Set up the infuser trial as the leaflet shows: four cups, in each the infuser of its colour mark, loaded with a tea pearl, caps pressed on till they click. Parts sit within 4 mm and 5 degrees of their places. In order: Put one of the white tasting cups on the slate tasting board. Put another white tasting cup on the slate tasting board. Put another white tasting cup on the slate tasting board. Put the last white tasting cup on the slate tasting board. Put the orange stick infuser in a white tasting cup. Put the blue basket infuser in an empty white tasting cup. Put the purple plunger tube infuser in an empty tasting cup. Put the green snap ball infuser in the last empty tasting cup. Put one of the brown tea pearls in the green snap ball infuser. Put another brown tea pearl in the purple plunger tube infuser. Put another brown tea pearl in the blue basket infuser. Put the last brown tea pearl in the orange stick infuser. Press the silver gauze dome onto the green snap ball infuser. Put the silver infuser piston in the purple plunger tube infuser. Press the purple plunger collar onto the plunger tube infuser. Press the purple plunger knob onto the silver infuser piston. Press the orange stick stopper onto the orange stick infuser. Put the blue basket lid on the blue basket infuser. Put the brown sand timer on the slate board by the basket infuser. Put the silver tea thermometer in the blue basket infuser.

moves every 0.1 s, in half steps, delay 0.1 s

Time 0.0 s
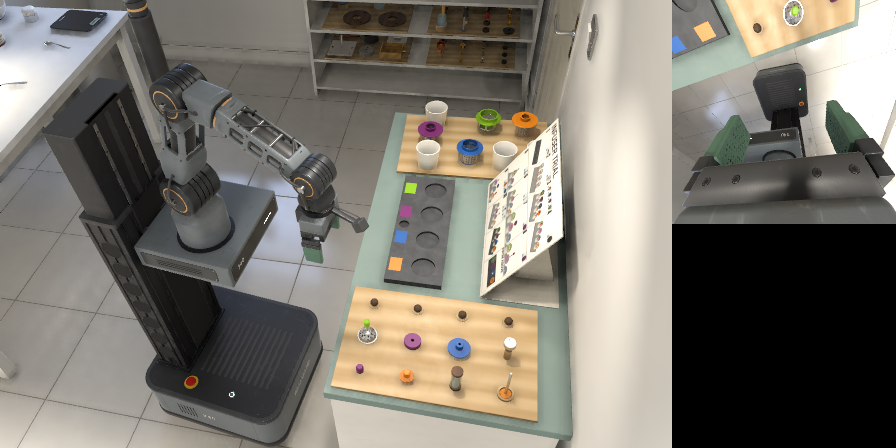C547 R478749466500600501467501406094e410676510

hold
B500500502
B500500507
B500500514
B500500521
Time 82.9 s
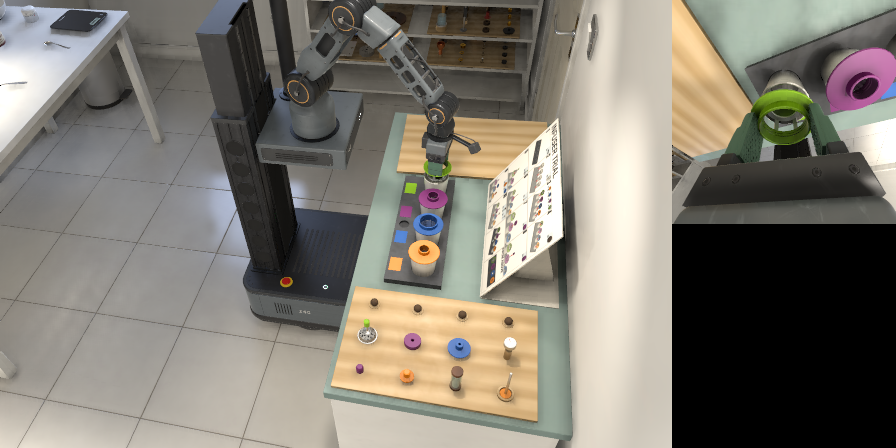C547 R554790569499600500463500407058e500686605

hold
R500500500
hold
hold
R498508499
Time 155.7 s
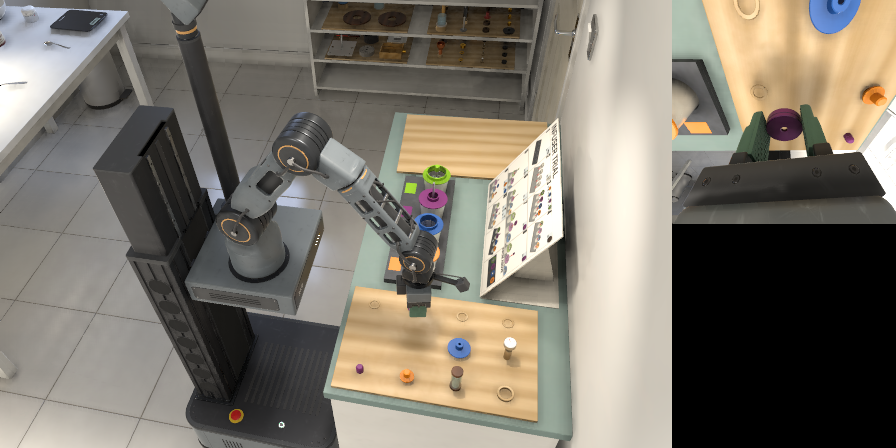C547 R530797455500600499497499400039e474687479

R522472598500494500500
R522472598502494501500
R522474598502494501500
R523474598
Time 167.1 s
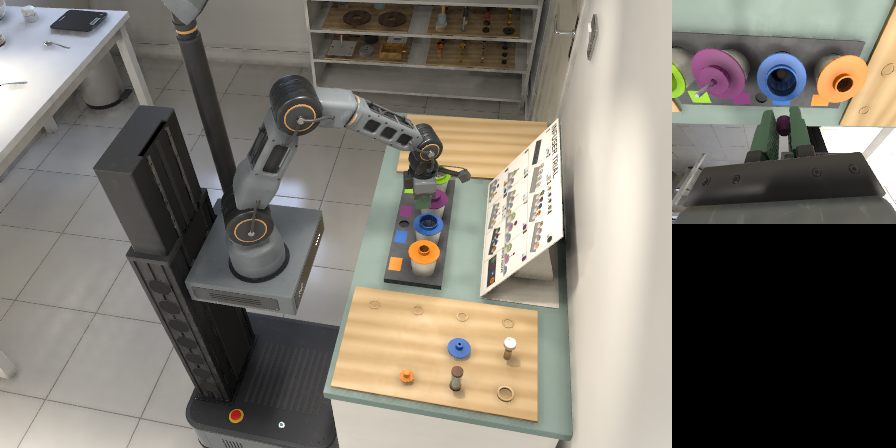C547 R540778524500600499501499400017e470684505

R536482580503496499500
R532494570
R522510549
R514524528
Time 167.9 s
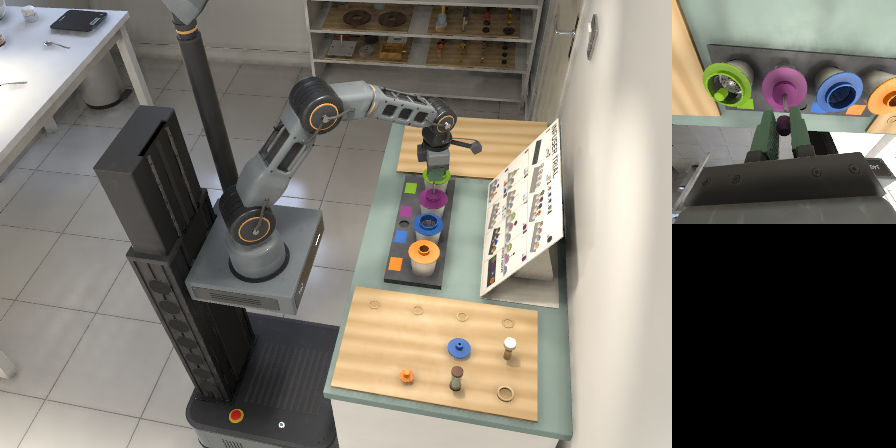C547 R549778545500600500503500400017e479692515

hold
R501518498
R501536498
R500540500
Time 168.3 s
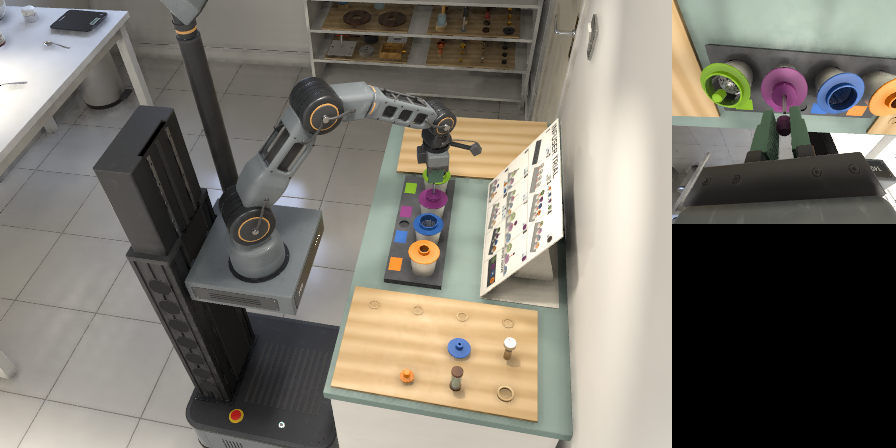C547 R549780545500600500503500400017e479692515

R498532499
R498518499
hold
hold
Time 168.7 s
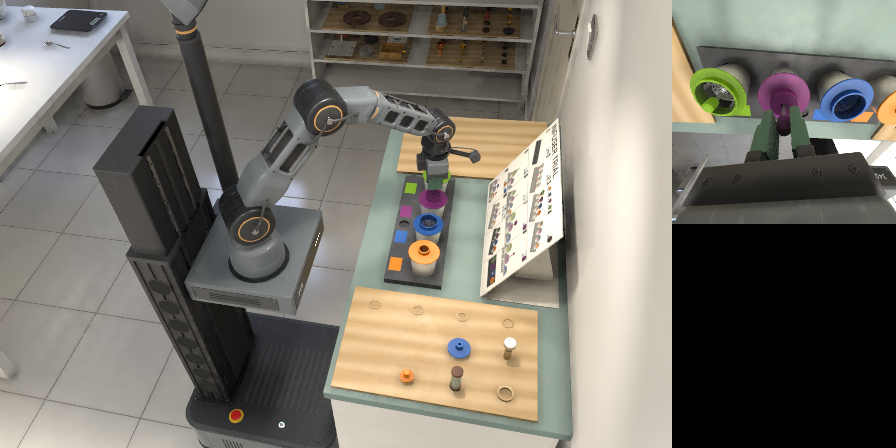C547 R549785545501600500503500400017e481694516

hold
R500504500499500502515
R500502500499500502509
hold
R500496500
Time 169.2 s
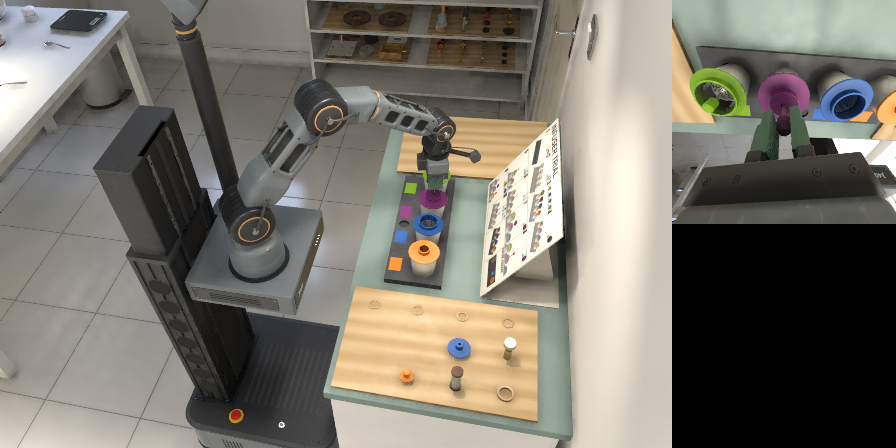C547 R549785545500600500503500400017e482694516

R500470500
R497446492
R490456458
R483482422
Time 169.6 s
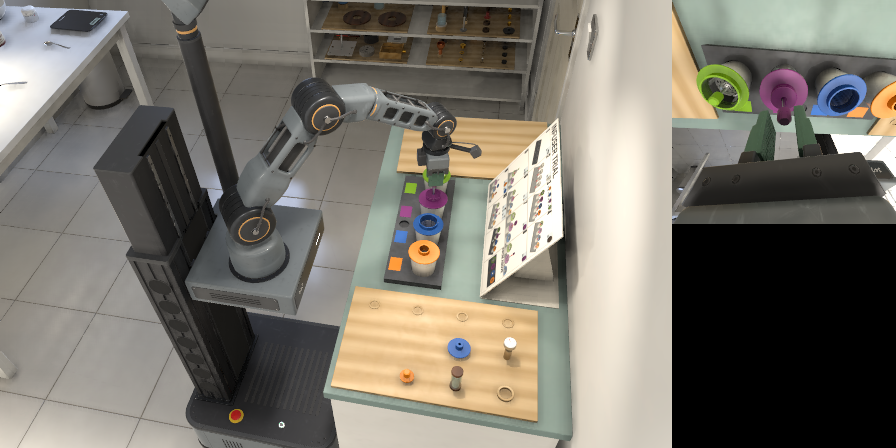C547 R549779544500600500503500400026e479692515

R478502404500504500500
R477510402500506500500
R477514402500506500505
R477514402500508500500
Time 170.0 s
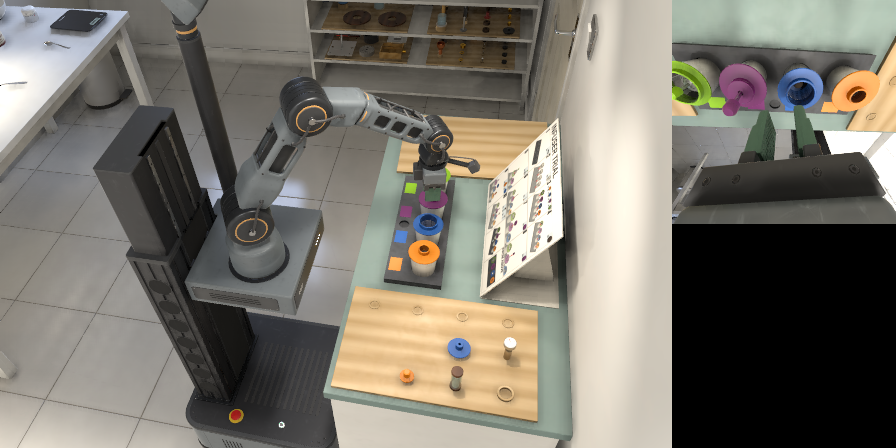C547 R545778528500600500501500400026e474686506

R477514402500510500500
R477514402497510501500
R476516403497510501497
R476516403500510500500
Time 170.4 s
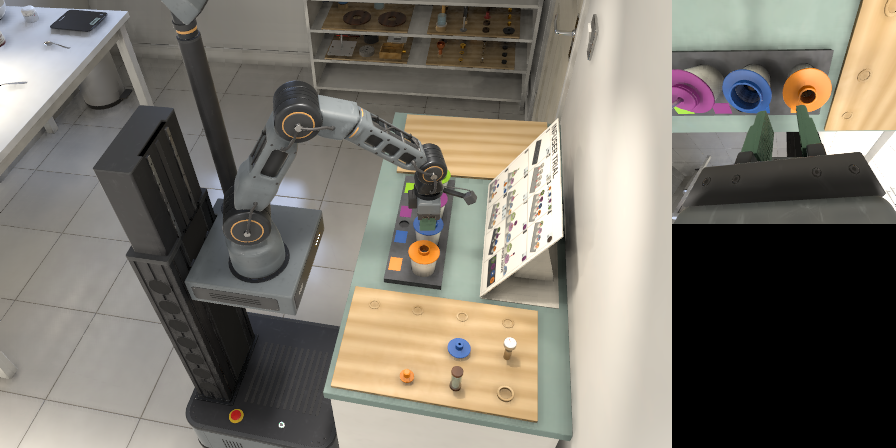C547 R540781504500600500494500400031e470683498

R477514402500508500500
R477514402498508499500
R477516402497510501500
R477514402499510502500
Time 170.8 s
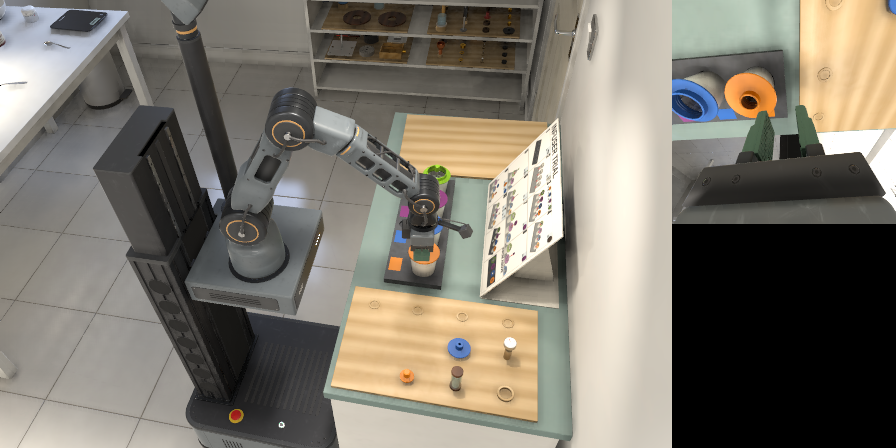C547 R534785482500600500487500401028e468682490

R477516402500510500500
R477516402498510499500
R477514402497508501500
R477514402499508502500
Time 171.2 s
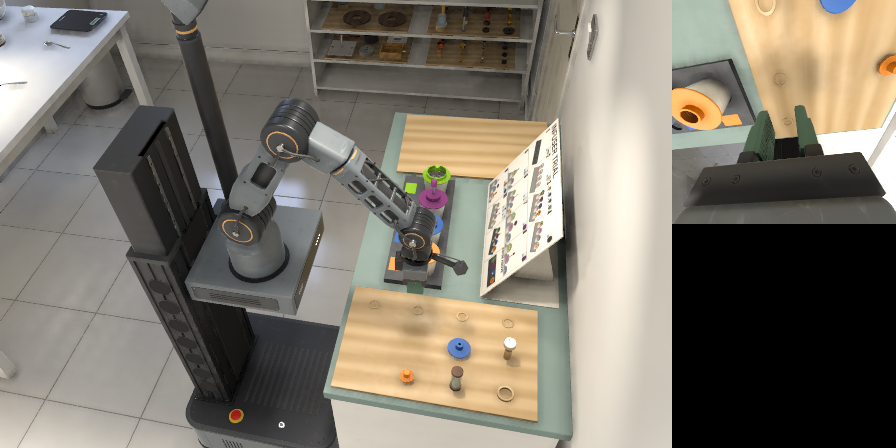C547 R529788461500600500480500402028e469683482

R477516402500510500500
R478516402498510499500
R477518402498508499500
R478520404500506500500
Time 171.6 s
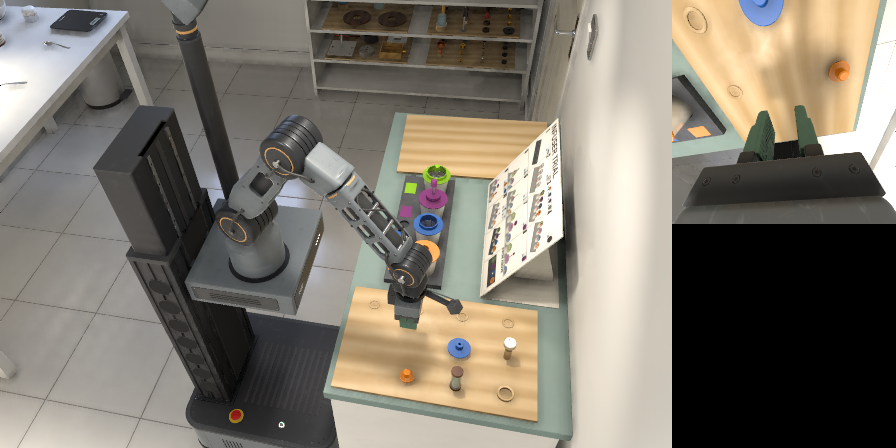C547 R524791439500600500473500404028e469686472

R482532415499504502500
R485544432497504501500
R492550459
R496546480
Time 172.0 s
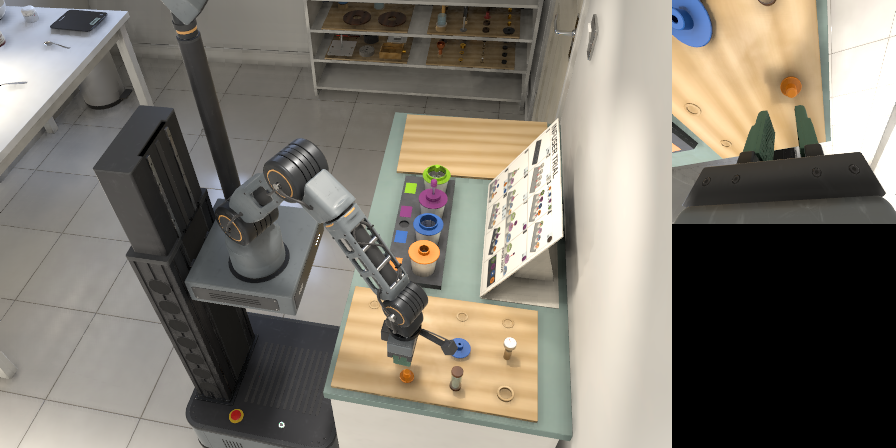C547 R520797422500600500470500405028e472692462

R501530494500500500500
R501510498
hold
hold
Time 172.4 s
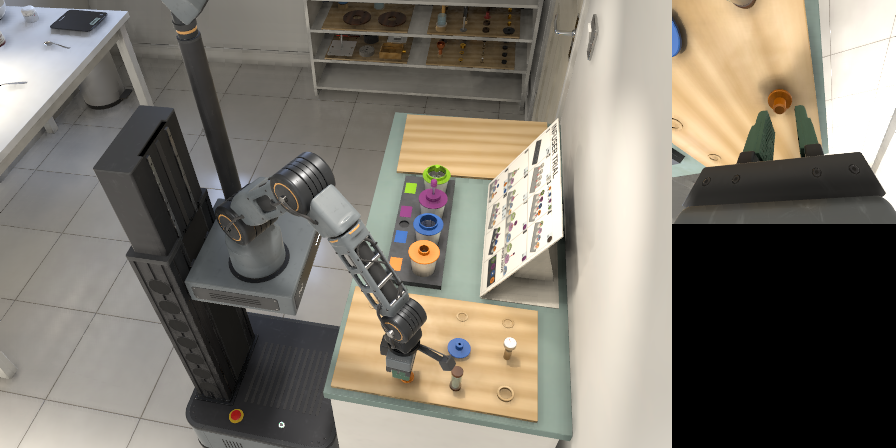C547 R519805418500600500469500405028e474696458

hold
R511508500
R520516500
R515520500
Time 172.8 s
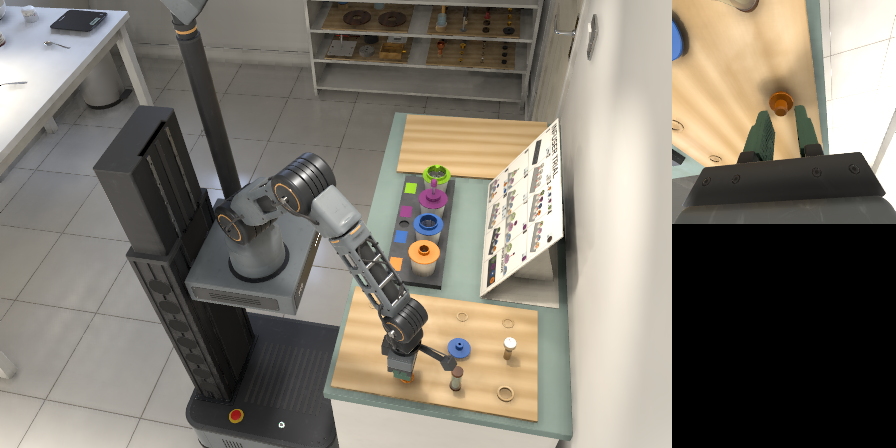C547 R520806418500600500469500405028e475696458

R504522502
R500522500
R500520500
R502512501
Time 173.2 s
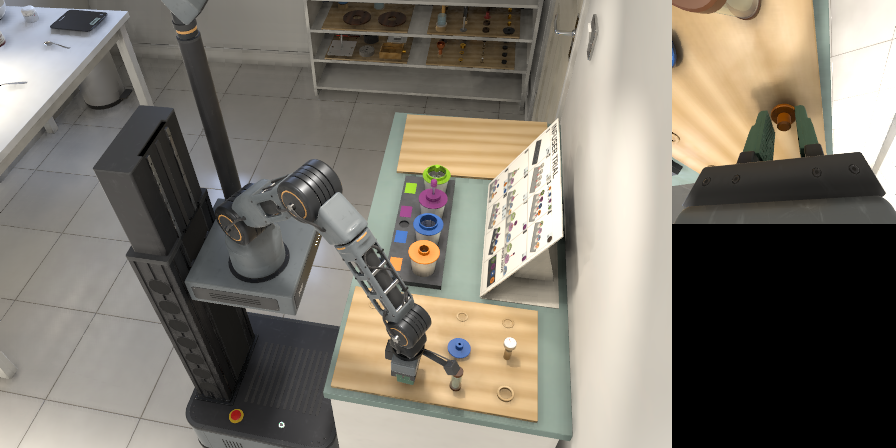C547 R522811418500600500469500405028e477700457

hold
R500500500
R500500500500500500480
hold
R500500500
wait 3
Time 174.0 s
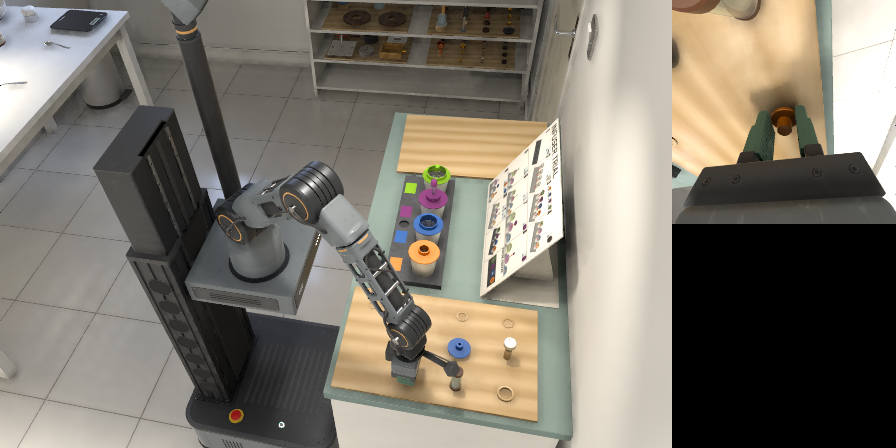C547 R522812418500600500469500405028e478700456

hold
hold
hold
hold
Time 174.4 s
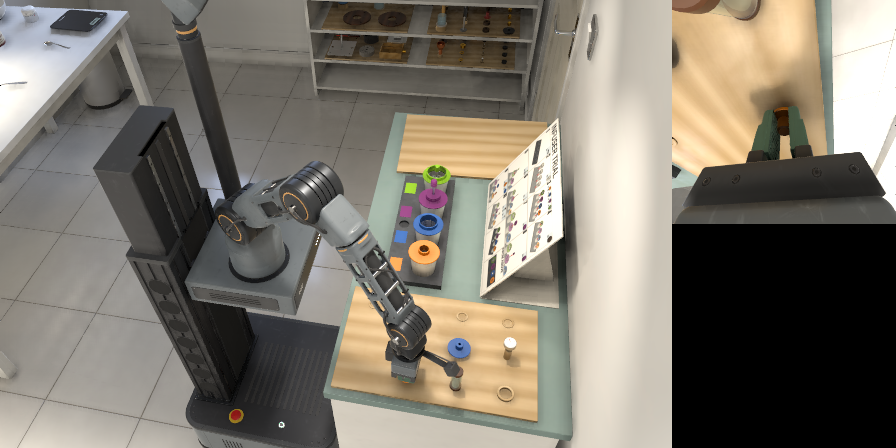C547 R522812418500600500469500405015e478700456

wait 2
R501474503
R502450510
R506434531500498500500
R510434551500496500500
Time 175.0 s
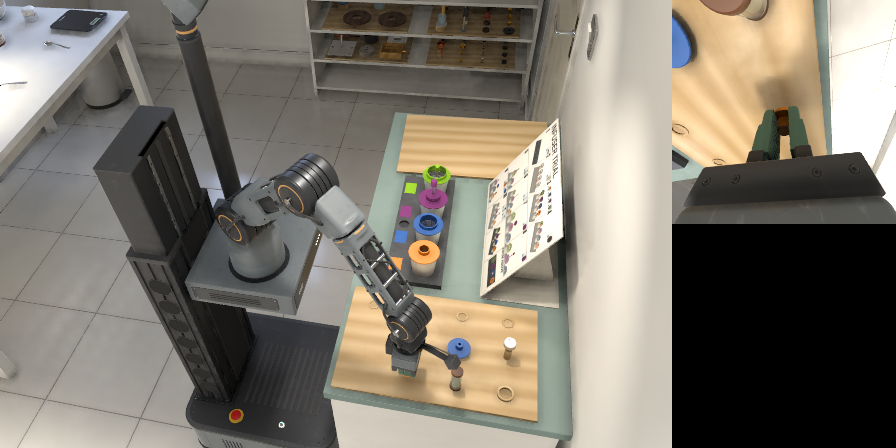C547 R522806419500600500469500405014e476697458

R515442568500494500500
R517456583502494501500
R520470591502494501500
R521478595500494500500
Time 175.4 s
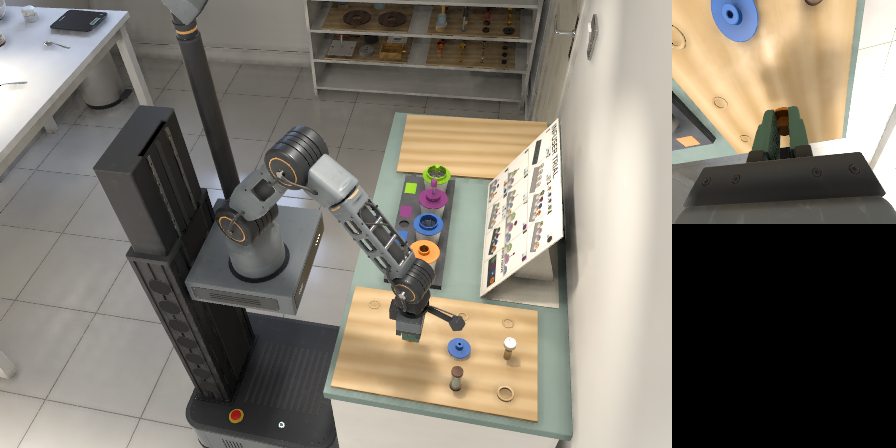C547 R525793436500600500473500404014e472689469

R521480595500492500500
R521482595502492501500
R522484596502494501500
R522484596500494500500
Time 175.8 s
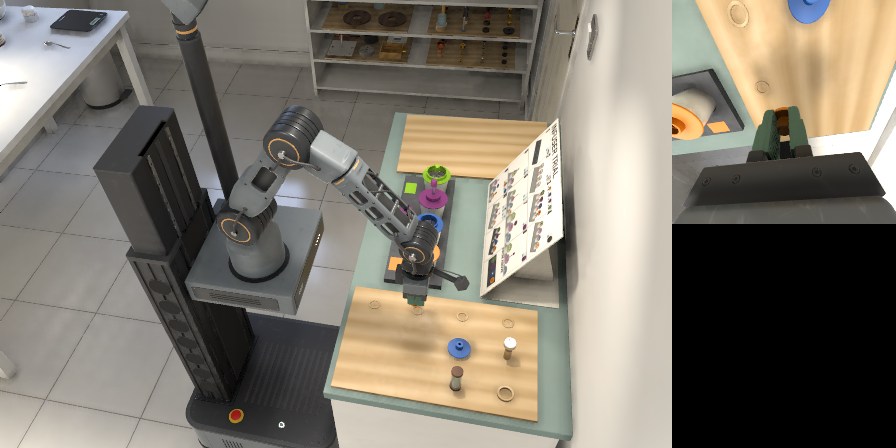C547 R529789454500600499478499402014e470685479

R521484595501494498500
R520484597503494499500
R521484595502494501500
R522486591500494500500
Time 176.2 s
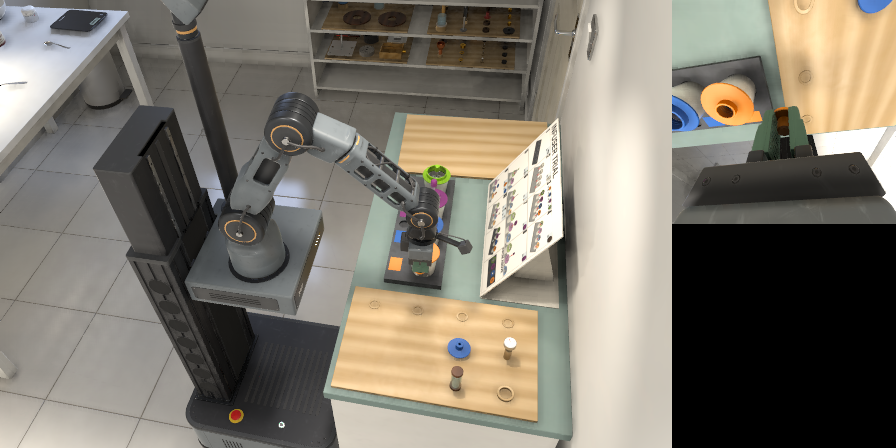C547 R534785478500600500483500402014e469683488

R519492583501494498500
R514502570
R511516549
R507526527
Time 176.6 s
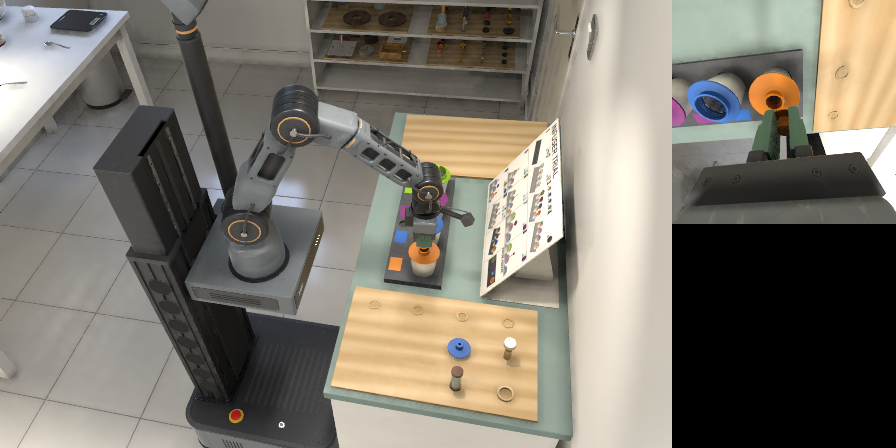C547 R538784495500600499486500401014e470683494

R504520511
hold
hold
hold
hold
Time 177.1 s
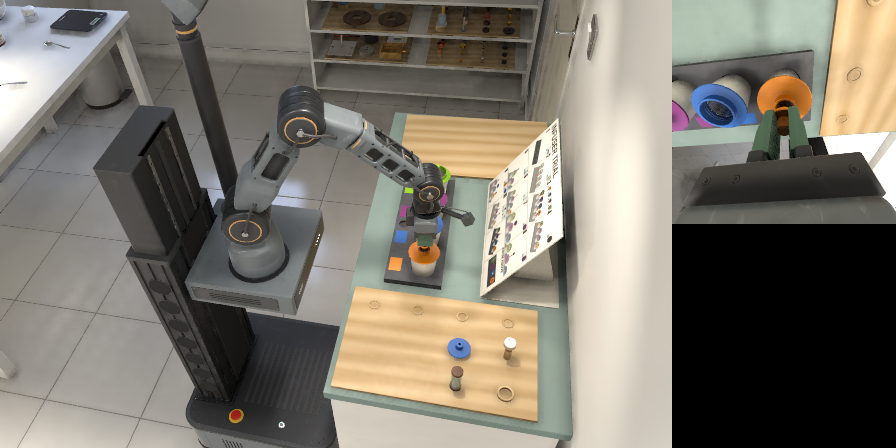C547 R538788497501600500486500401014e473684496

R500512500
R500522500
R500528500
R500524500
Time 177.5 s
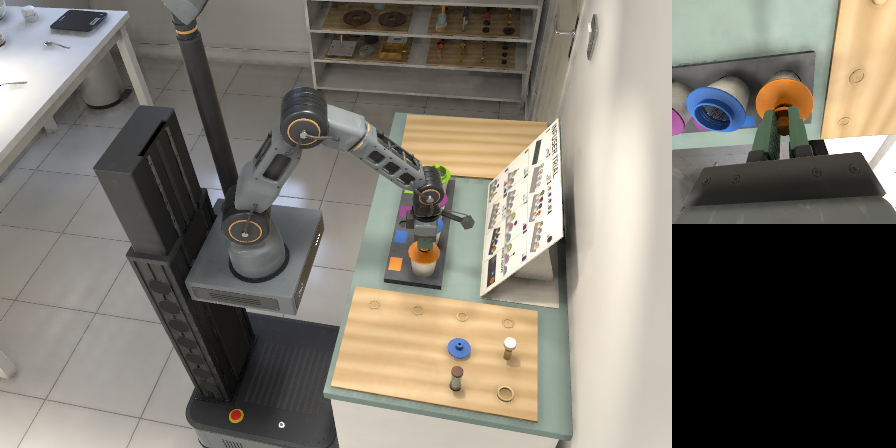C547 R539791497500600500486500401014e474685496

R500514500
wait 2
R500504500500500500514
R500500500500500500509
hold
R500496500
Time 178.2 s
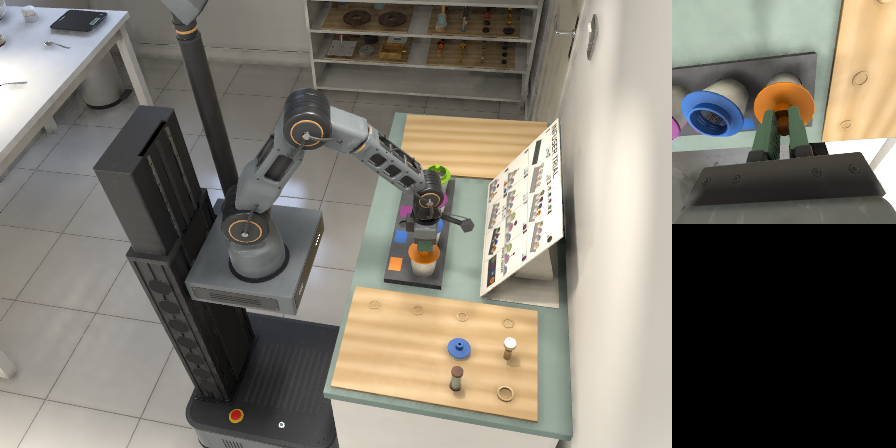C547 R538793497500600500486500401014e476686496

R500470500
R501446492
R507452461
R515474428499502502506
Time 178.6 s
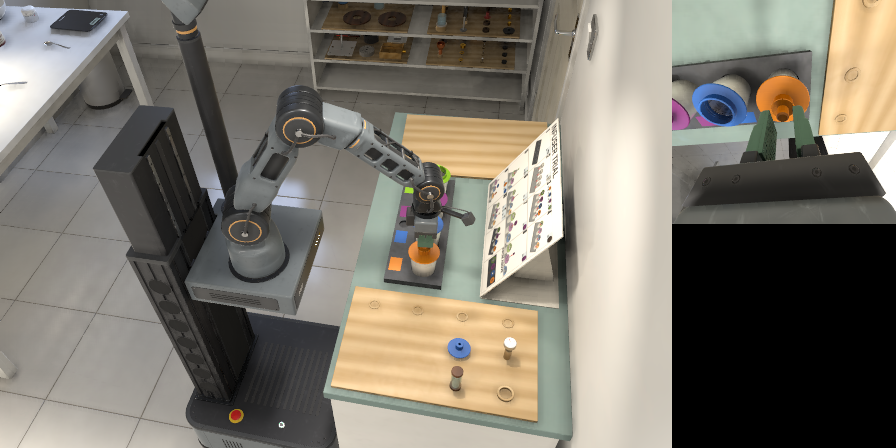C547 R539785496501600500486500401023e472684496

R519502410499504502500
R520520404500504500500
R518530403500504500500
R519532401500504500500
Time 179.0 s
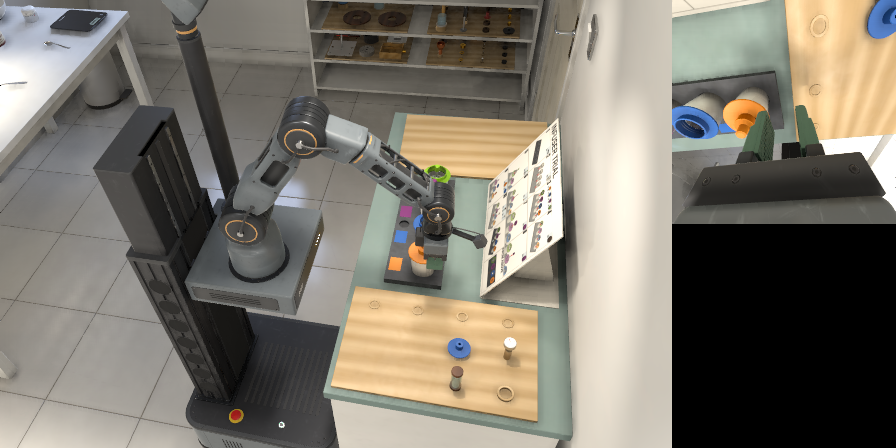C547 R543786476500600500483500401029e475686489

R520532404498504499500
R520532404498504499500
R520532404500504500500
R519534405500506500500
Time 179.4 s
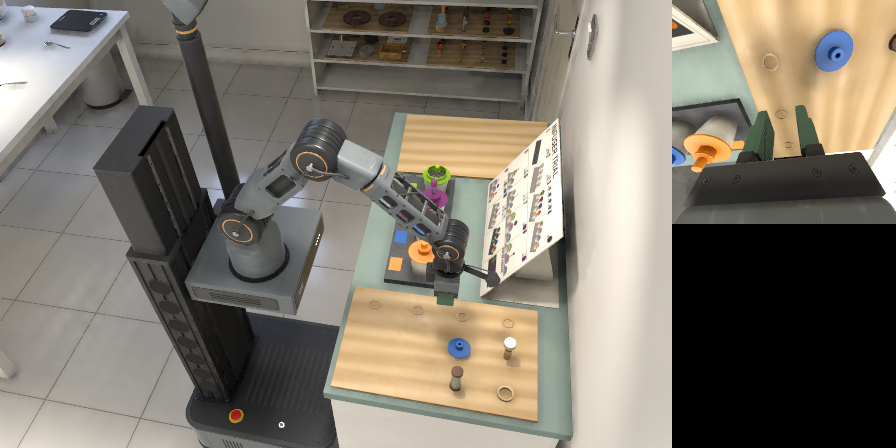C547 R547793455500600500480500402029e482693479

R517536413
R514540425498502499500
R510544450498502499500
R506544472
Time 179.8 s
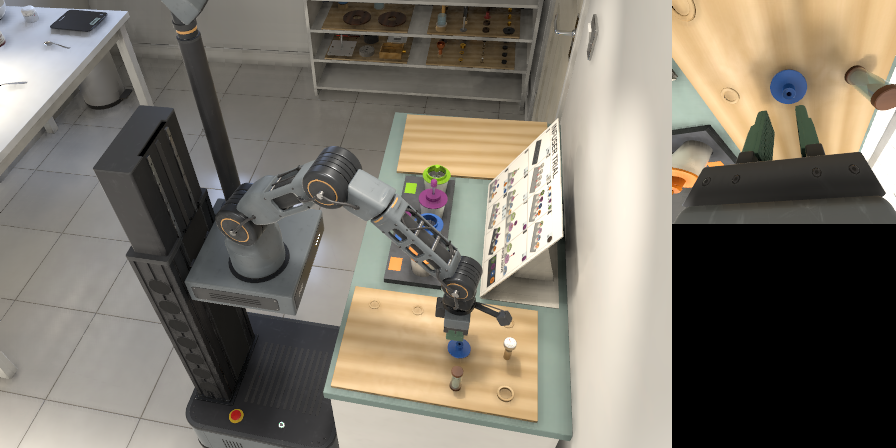C547 R550800439500600500478500402029e488702469

R503528488
hold
hold
hold
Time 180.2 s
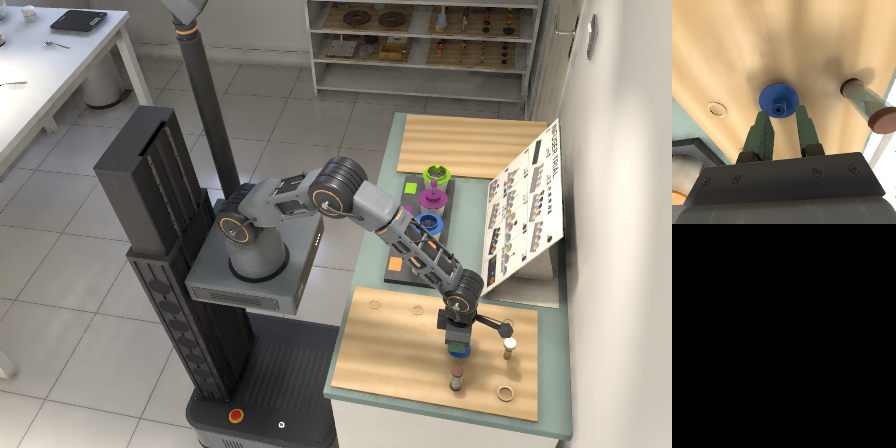C547 R551806435500600500477500403029e490707466

hold
R510508502
R518516504
R514520504
R505520502
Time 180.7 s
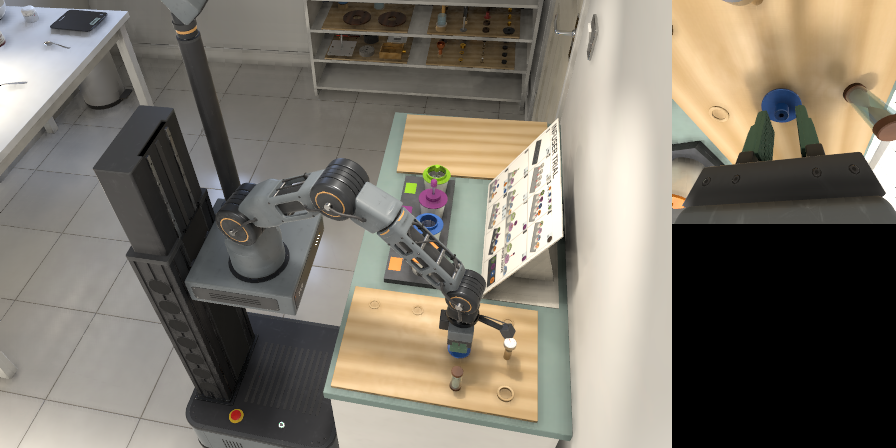C547 R553807435500600500477500403029e492709466

R500518500
R500518500
R500510500
hold
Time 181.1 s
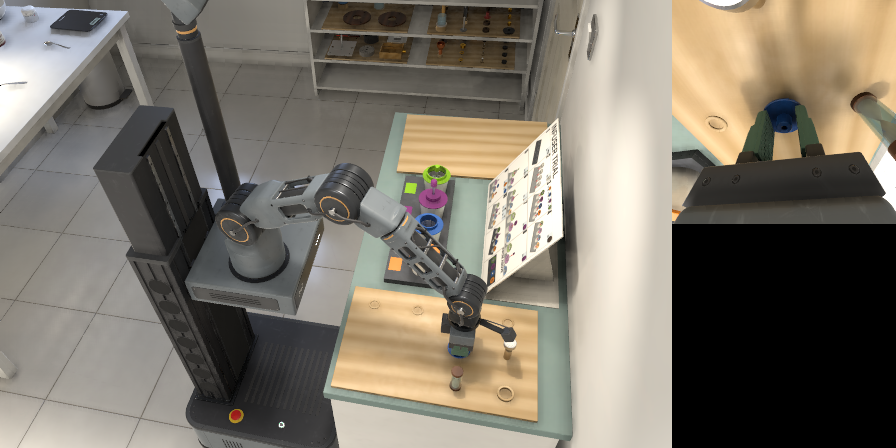C547 R554811435500600500477500403029e493711465

R500500500
R500500500500500500480
hold
hold
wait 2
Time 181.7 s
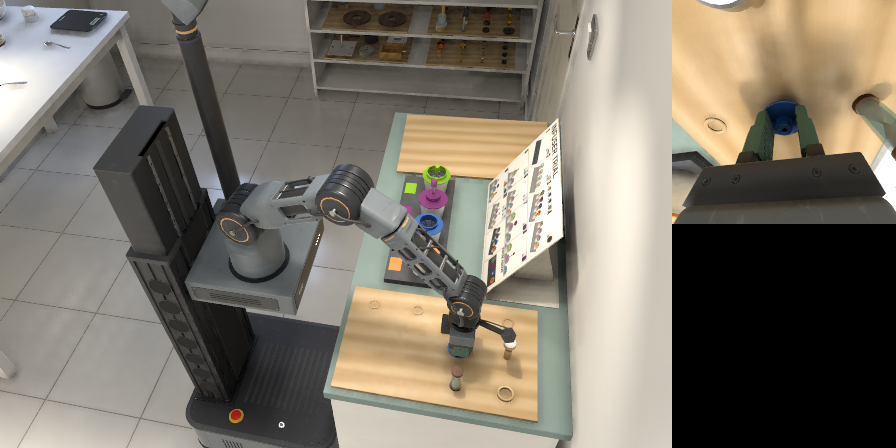C547 R554812435500600500477500403029e493712465

hold
hold
hold
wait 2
R499476502
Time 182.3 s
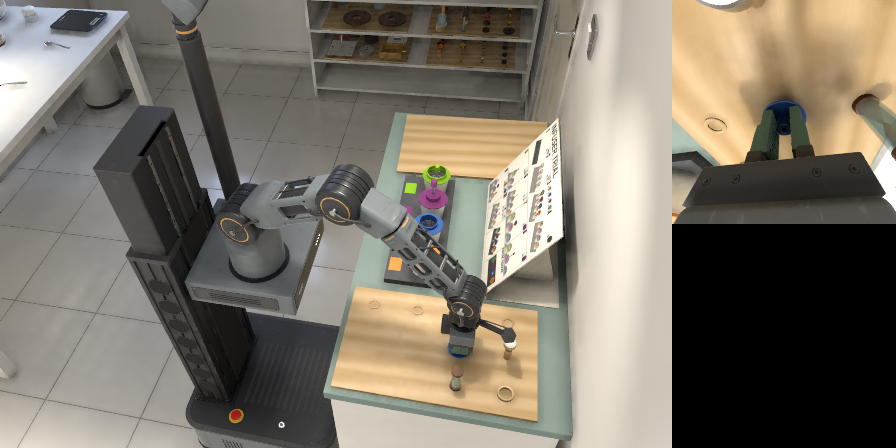C547 R554812435500600500477500403017e493712465

R499448508
R497428525500498500500
R495424544
R494430561500496500500
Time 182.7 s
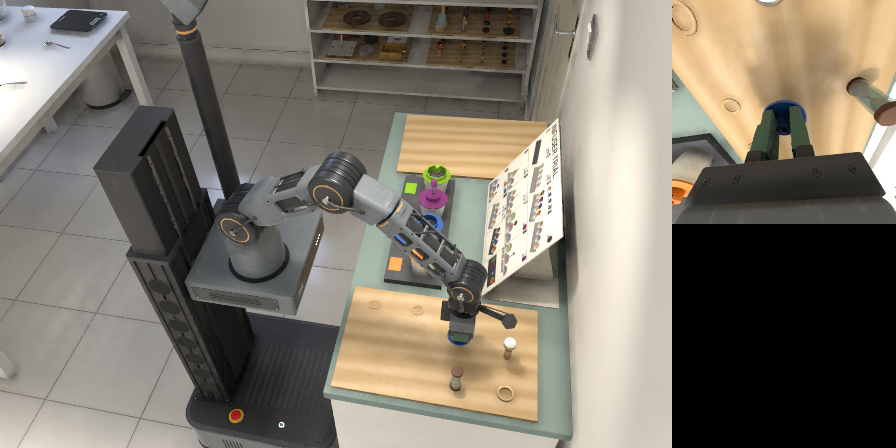C547 R553800439501600500478500402017e490705468

R490440575500494500500
R490452585500494500500
R488462594502494501500
R489472596501494503500
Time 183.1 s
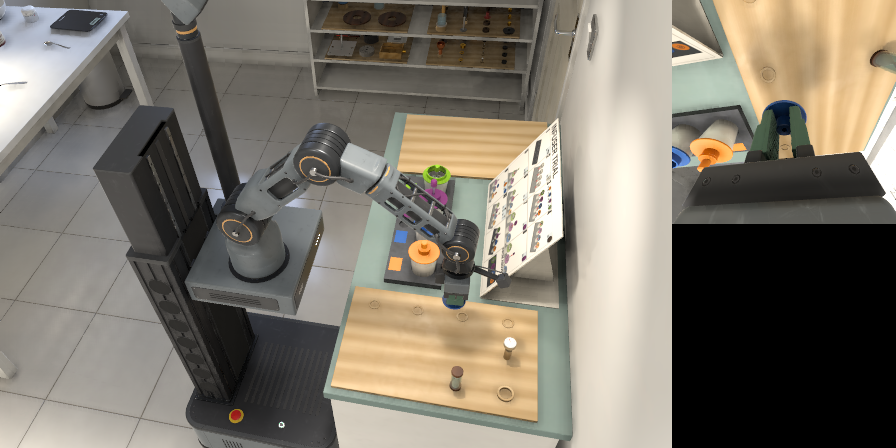C547 R551788456501600499482499402017e483695477

R490478599502494501500
R490480599500494500500
R488480598500494500500
R488480598502494501500
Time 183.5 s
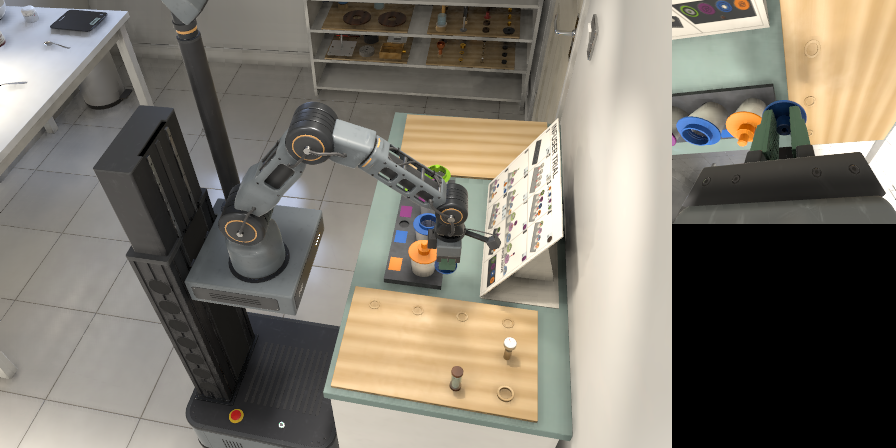C547 R549783478500600499487499401017e479689487

R488482598502494501500
R488482598500494500500
R488482598500494500500
R489488596502494501500
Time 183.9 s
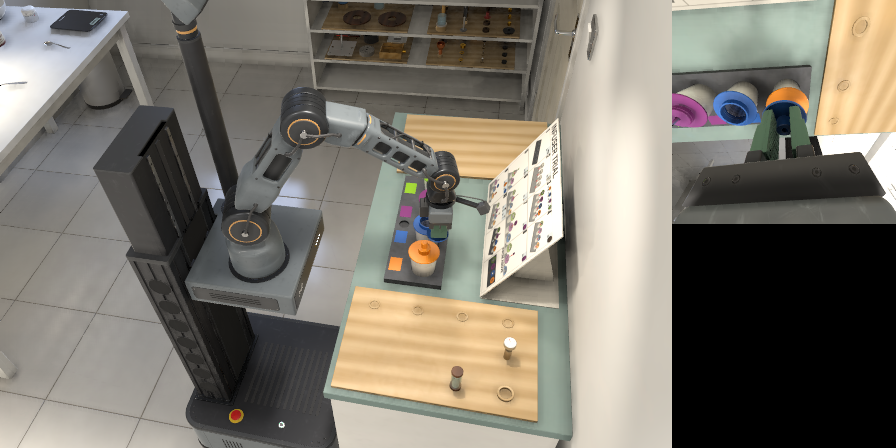C547 R546780497500600499491499400017e474685496

R490500594502496501500
R492520580502496501500
R493538558
R497546531
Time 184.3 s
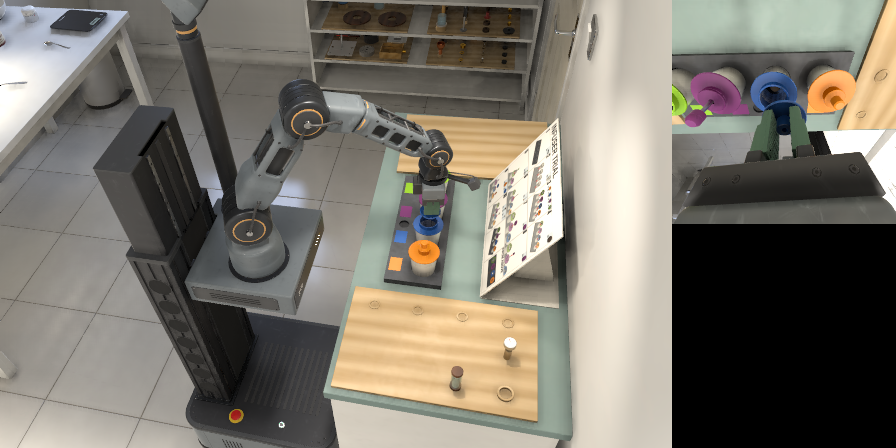C547 R544780517500600499494499400017e474686503

R499542513
R500526504
hold
hold
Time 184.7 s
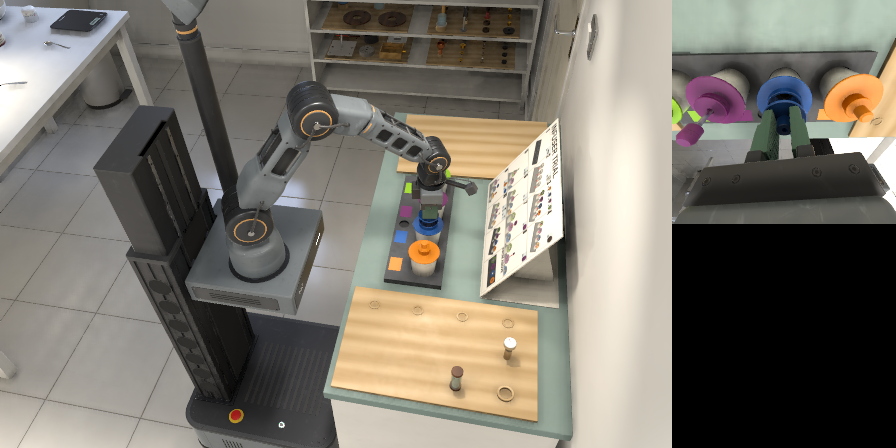C547 R544788521500600500495500400017e477688506

hold
hold
R501508498
R501518498
R501524498
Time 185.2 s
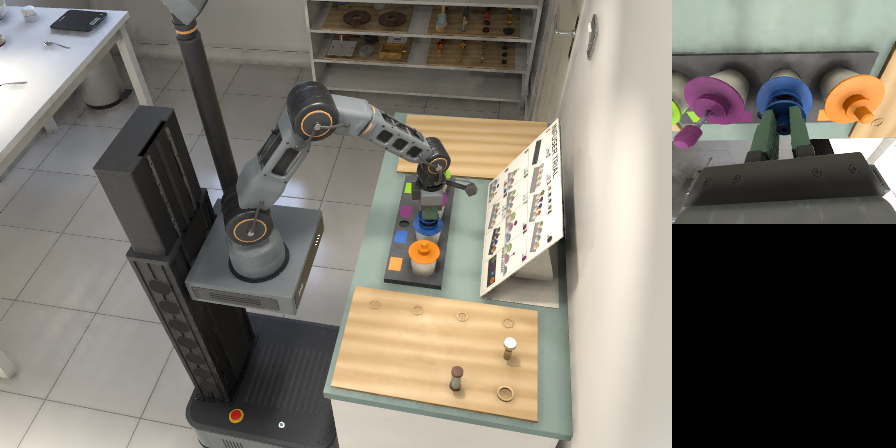C547 R544789521500600500495500400017e478689506

R500524500
R500516500
hold
hold
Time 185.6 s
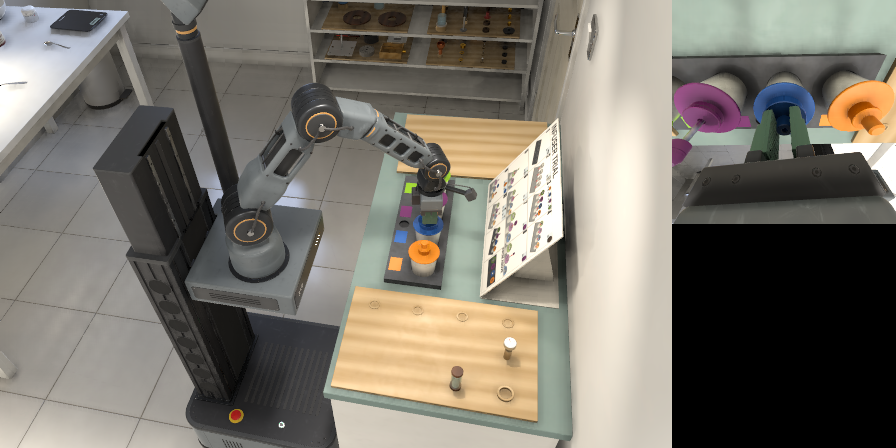C547 R544793521500600500495500400017e480690506

R500502500500500500514
R500500500500500500509
hold
R500496500
R501472498
R501448487
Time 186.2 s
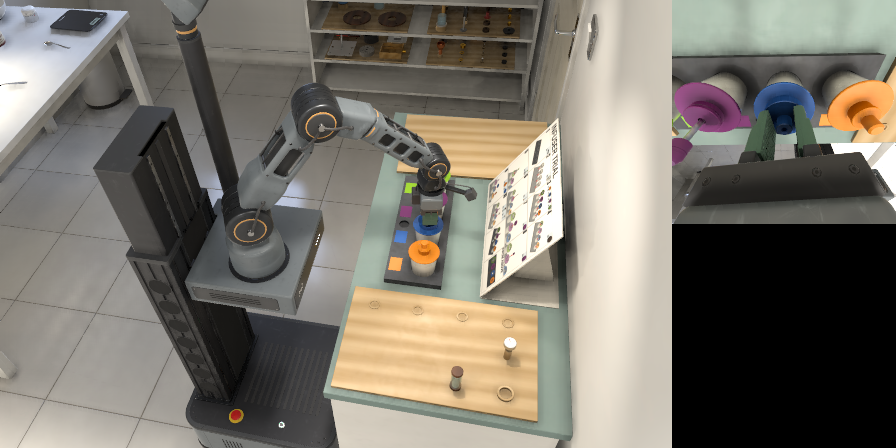C547 R544793521500600500494500400026e480690506

R499454453
R500476419500502500512
R503492402500504500500
R502498398498506499500
